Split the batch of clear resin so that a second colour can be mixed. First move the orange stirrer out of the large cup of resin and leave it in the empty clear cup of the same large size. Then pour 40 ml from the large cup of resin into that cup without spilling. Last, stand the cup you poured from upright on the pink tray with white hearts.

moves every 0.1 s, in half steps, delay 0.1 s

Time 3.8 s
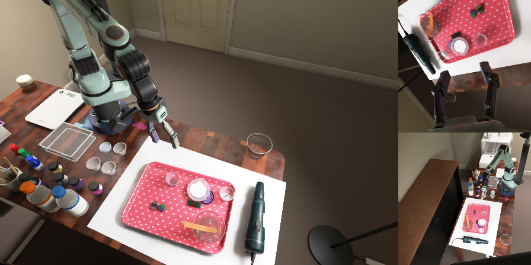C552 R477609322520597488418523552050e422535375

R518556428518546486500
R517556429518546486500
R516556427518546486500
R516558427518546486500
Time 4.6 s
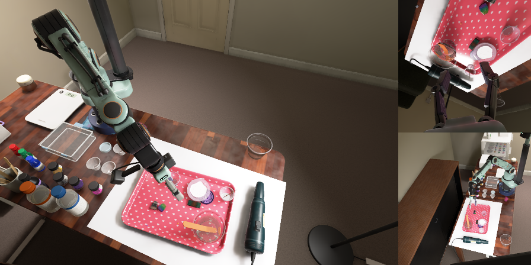C552 R483626301529595496455518587050e427554352

R515550435517540488500
R513544444513536490500
R509534456512528491500
R507524468508520493500
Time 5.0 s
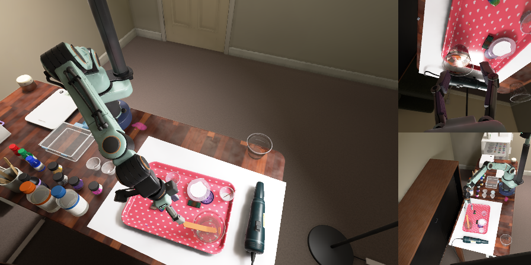C552 R485633291534594497474512596050e428565344

R505516481505512496500
hold
hold
hold
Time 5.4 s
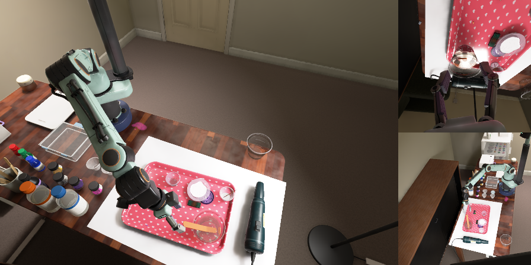C552 R485635289535594498480510597050e428569342

hold
R503506500500502500500
R507516498498504499500
R512534497498508499500
R518548496498510499500
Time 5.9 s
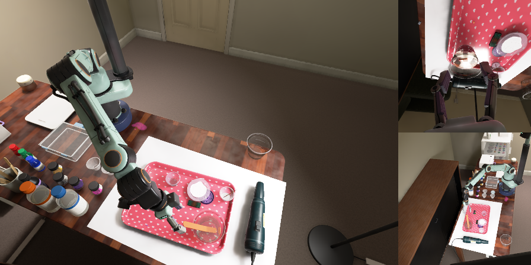C552 R486637289536593497482511598050e429570342

R524556496498512499500
R522556497500512500500
R518544496500510500500
R512530497500508500500
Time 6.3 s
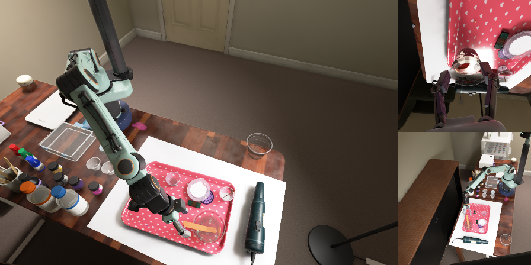C552 R490646288536593494488511599050e432575341

R507518498
hold
hold
R500500500500500500460
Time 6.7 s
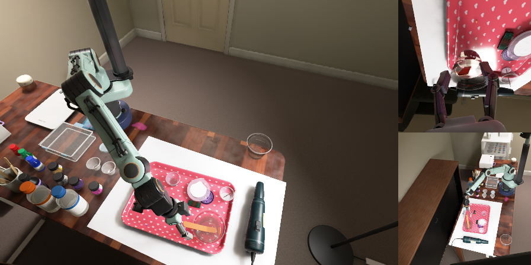C552 R491648288536593493490511599050e433577341

R500500500
hold
hold
hold
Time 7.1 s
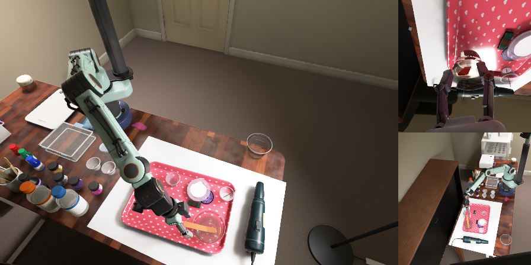C552 R491648288536593493490511599023e433577341

hold
R500500500500500500494
hold
hold
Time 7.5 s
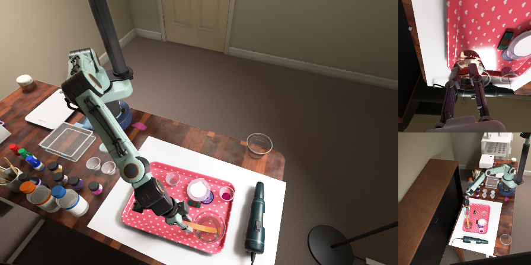C552 R491648288536593493490511599014e433577341

R500500500500500500504
hold
hold
hold
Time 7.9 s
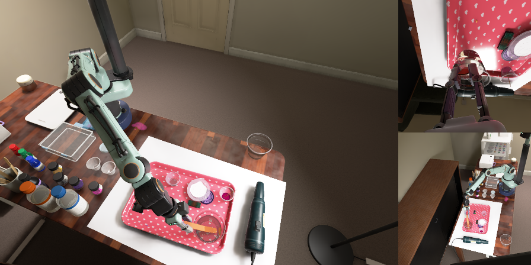C552 R491648288536593493490511599014e433577341

hold
R497496500
R497488500
R493474499
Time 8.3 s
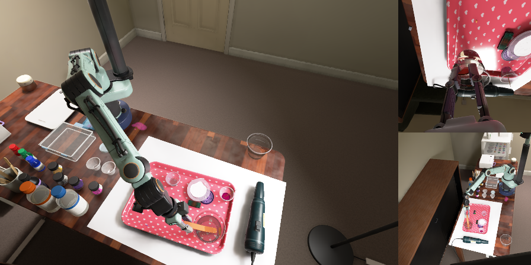C552 R490647288536593493490511599014e433576341

R490460500
R487448500
R486440499500498500500
R485438496500494500500
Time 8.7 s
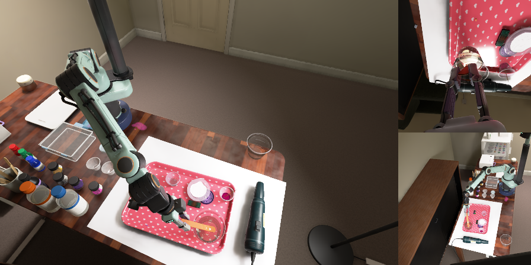C552 R489640288536593493490511599014e431571342

R488442493500490500500
R490446490500486500500
R491448488500484500500
R496450492500482500500
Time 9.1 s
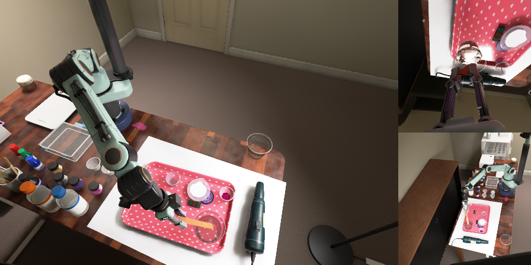C552 R487631287536593496483511598014e430569342

R503454500499482502500
R515462517499482502500
R528470532499482502500
R546478555500482500500
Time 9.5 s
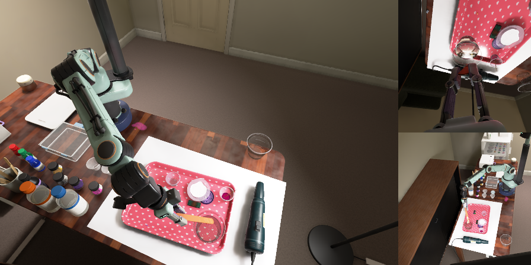C552 R489624289536593499472512595014e431569343

R561486575500480500500
R572494593500480500500
R580498605500480500500
R584500610502480501500
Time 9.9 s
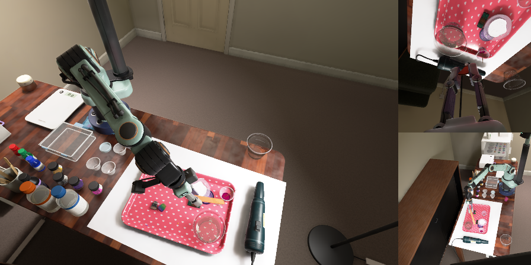C552 R499623301536593502463512592014e435564348

R587502613502480501500
R587502613499480502500
R589504614499480502500
R589502614500480500500
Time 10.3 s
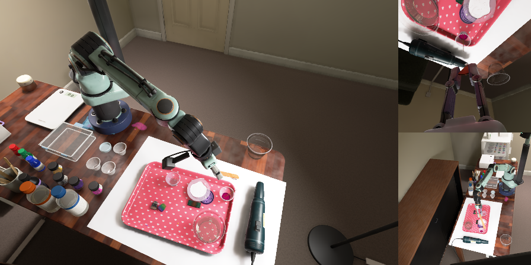C552 R513623319534594506453511588014e442561355

R589502614500480500500
R587502613500480500500
R585502609500482500500
R577502597500484500500
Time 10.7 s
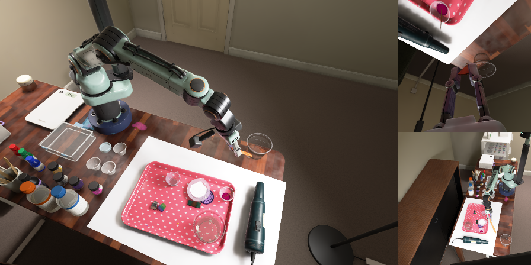C552 R529623339533594510443511581014e451563363

R565502583500486500500
R548500562500490500500
R533500543500492500500
R520500523
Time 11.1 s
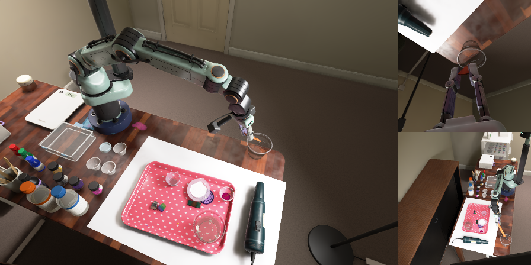C552 R536624349532594512438511578014e458566368

hold
hold
hold
hold
